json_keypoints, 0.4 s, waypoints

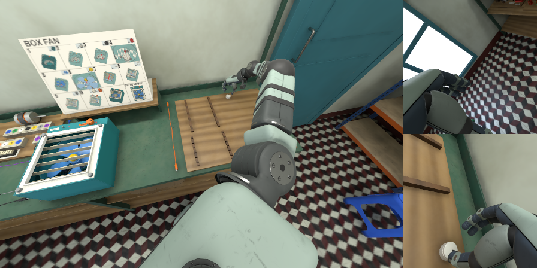R 432 -664 74, 0 0 -100, 99 11 1, 36, tips 13 15 105, 20 63 105, 6 64 105, -8 34 55. L 141 588 170, 0 0 -100, -63 -78 0, 81, tips 13 10 103, 18 -89 104, 3 -89 105, -11 -90 102. Base. Head -48 57. Camera 99 -53 640, 36 -40 -84, -74 -68 0
{"right": {"points": [431.0, -664.3, 194.1, 403.8, -666.9, 74.0, 459.3, -660.7, 74.3], "thumb": [12.8, 15.1, 104.6], "index": [20.3, 63.2, 105.2], "middle": [5.8, 63.8, 104.6], "ring": [-8.4, 34.3, 55.0]}, "left": {"points": [140.7, 587.8, 289.5, 109.2, 548.6, 169.5, 172.4, 626.9, 169.5], "thumb": [12.6, 10.3, 103.3], "index": [17.7, -89.0, 104.3], "middle": [3.4, -89.5, 105.3], "ring": [-10.6, -90.1, 102.1]}, "base": [0.0, 0.0, 0.000], "head": [-0.829, 0.998]}

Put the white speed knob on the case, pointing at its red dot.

{"right": {"points": [431.9, -673.1, 146.9, 405.4, -676.2, 26.7, 460.8, -670.5, 27.2], "thumb": [13.0, 15.3, 104.3], "index": [20.3, 63.3, 105.1], "middle": [5.7, 63.3, 104.6], "ring": [-8.4, 34.2, 54.4]}, "left": {"points": [140.7, 588.4, 289.2, 109.2, 549.1, 169.2, 172.4, 627.4, 169.2]}}
